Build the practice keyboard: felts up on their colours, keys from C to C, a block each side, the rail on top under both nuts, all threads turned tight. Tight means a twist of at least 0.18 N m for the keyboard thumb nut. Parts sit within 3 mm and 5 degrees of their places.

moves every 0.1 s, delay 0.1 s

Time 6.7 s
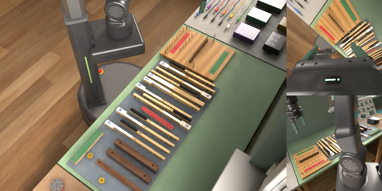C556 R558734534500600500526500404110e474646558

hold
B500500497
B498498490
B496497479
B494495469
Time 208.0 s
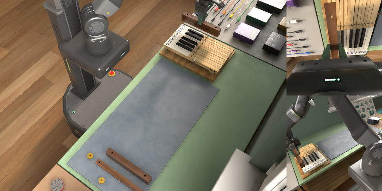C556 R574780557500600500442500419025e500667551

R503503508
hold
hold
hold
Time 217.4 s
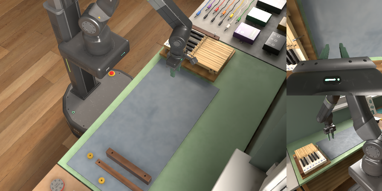C556 R534790475501600500442501419033e488659512

R476500453
R476500453
R476500453
R476499452
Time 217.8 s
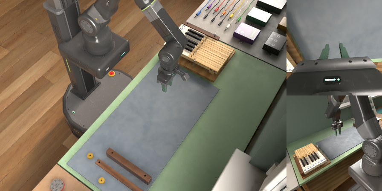C556 R522790451501600500442501419033e483662497

R476499452
R476499453
R476499453
R476500453
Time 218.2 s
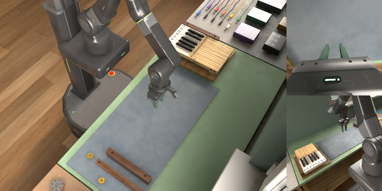C556 R511790430501600500442501419033e480665485

R477500453
R477499454
R476499454
R476499453
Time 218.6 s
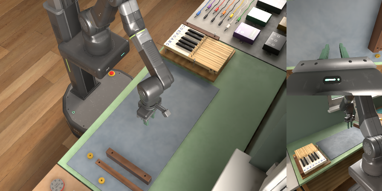C556 R501790408501600500442501419033e476671473

R477499453
R477499454
R477500454
R478500458
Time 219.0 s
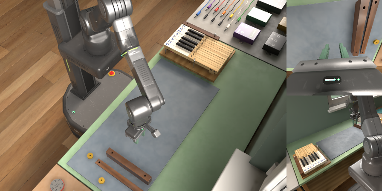C556 R490790387500600500442501419033e472680460

R481500463
R485504471
R489511479
R494515488
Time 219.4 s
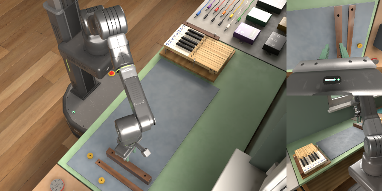C556 R483792371500600500442501419033e469689451

R497516495
R498510499
hold
hold
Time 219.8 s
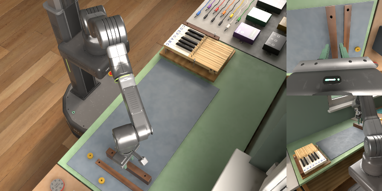C556 R481797369500600500442500419033e469692448

hold
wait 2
R501499502
R501499503
hold
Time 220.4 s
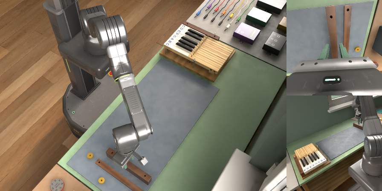C556 R482797369500600500442500419033e469692448

hold
hold
R500504501500501501500
R500509501
R500510501500500500500
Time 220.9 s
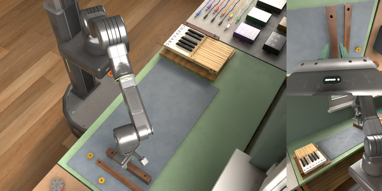C556 R482799369499600500441500419033e470693448

R500508501
R500507501
R500506501
R500504501
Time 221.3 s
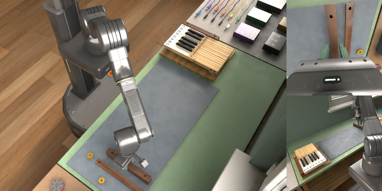C556 R482803369500600500441500419033e470695447

hold
hold
R499498502500500500466
hold
R500499501
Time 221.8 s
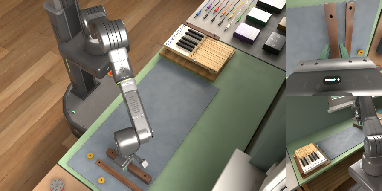C556 R482804369500600500441500419033e470695447

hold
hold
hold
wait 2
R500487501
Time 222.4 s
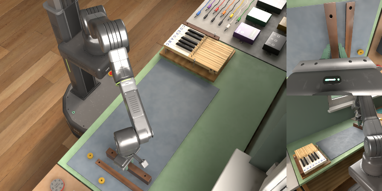C556 R482804369500600500441500419025e470695447

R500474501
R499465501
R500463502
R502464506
